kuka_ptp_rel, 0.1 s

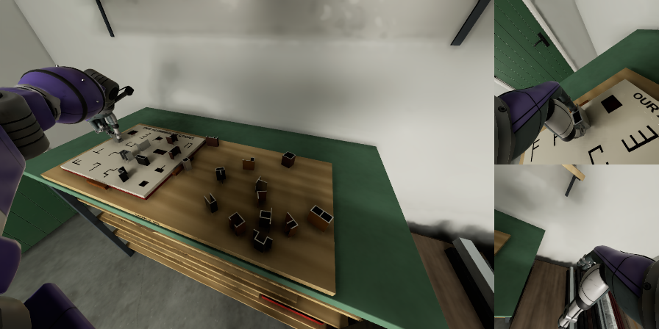R joints 169 75 -78 115 -85 115 -129, 370 -340 365, 0 0 -100, 97 -26 0, 96, tips 15 -12 123, 21 106 124, 4 106 125, -13 107 122. L joints 131 71 -109 42 64 -71 75, 451 755 66, 2 1 -100, 12 -99 -1, 11, tips 15 -29 124, 16 -65 125, 7 -44 66, -10 -42 59. Torso joints 353. Base. Head 27 40. Camera 184 39 392, 68 35 -64, 45 -89 0

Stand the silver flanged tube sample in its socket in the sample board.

L: PTP_REL {A1 -0.31, A2 0.10, A3 0.02, A4 0.25, A5 0.02, A6 0.17, A7 0.31}
L: GRIP(0.0)
